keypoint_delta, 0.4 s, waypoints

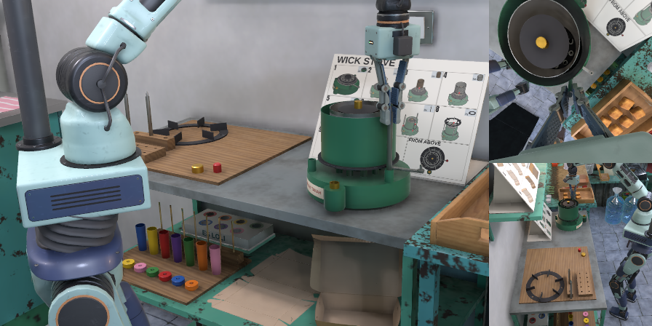R 288 340 1310, -1 100 -1, 95 1 31, 10. Base. Camera 1408, -2 31 95, 100 5 0

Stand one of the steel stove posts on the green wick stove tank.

R500505500509501503491501497 B500500500
